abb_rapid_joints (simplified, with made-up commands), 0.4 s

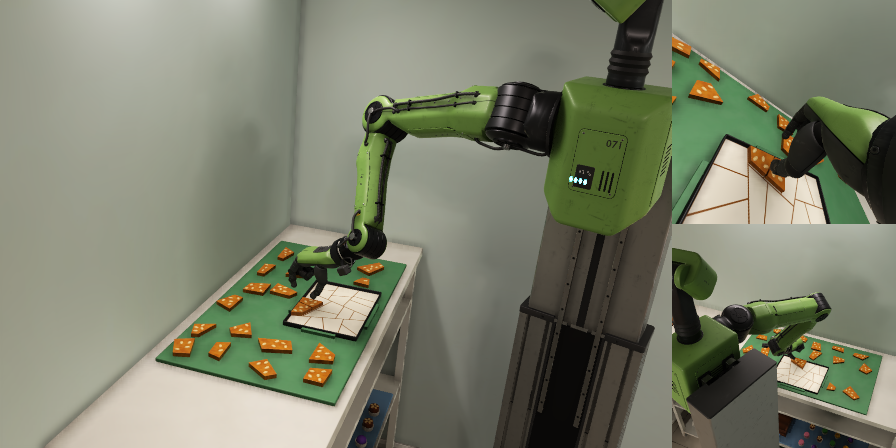R joints -63 71 109 -76 139, 145 -582 925, -8 -27 -96, 13 -96 26, 24, tips 15 20 124, 15 74 125, 6 43 74, -10 40 66. Torso joints 856. Base. Camera 1253 221 1618, -78 -51 -36, -57 82 7
MoveAbsJ [-62.8,71.5,109.2,-76.1,138.7], v10, fine, tool0;
g_MoveTo 23.8;
Set_thumb [15.3,19.9,124.1];
Set_index [15.2,74.2,125.3];
Set_middle [6.5,43.2,74.0];
Set_ring [-10.0,40.3,65.7];
Set_torso [856.1];
Set_base [0.0,0.0,0.0];

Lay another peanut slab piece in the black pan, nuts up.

MoveAbsJ [-62.9,71.7,109.4,-76.3,138.8], v200, fine, tool0;
g_MoveTo 23.7;
Set_thumb [15.1,19.1,123.9];
Set_middle [6.5,43.3,73.5];
Set_ring [-10.0,40.4,65.7];
Set_base [0.0,0.0,6.9];
